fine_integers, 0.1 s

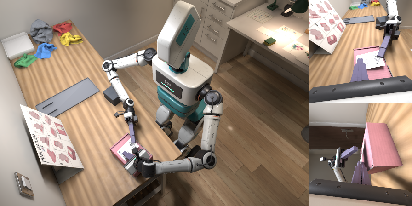R 460 28 92, 54 83 -10, -18 -1 -98, 0. L 547 64 113, 4 -76 -65, -100 -5 0, 0. Base. Camera 688 494 1157, -39 -44 -81, -73 69 -3
46011,2847,9175,-15776,5934,-3263,27,54725,6426,11345,17509,-16707,8148,0,0,0,0

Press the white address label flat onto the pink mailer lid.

46010,2845,9181,-15793,5936,-3258,15,54966,4567,9298,17513,-16691,8165,0,-1,3,1
